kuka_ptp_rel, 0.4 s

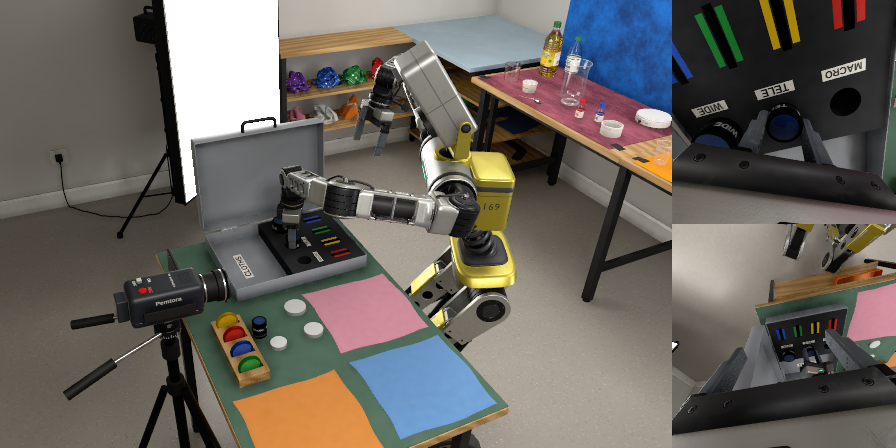R joints 150 61 -102 135 -51 88 -135, 267 -176 283, 22 13 -97, -49 87 0, 110. L joints 103 11 -112 80 -74 73 -118, 478 20 59, 0 0 -100, 3 100 0, 44. Torso joints 314. Base. Camera 350 1597 1130, 0 -84 -54, -100 -2 3

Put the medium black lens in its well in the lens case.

L: PTP_REL {A1 0.05, A2 -0.02, A3 -0.03, A4 0.01, A5 0.02, A6 0.07, A7 0.05}
L: GRIP(58.1)
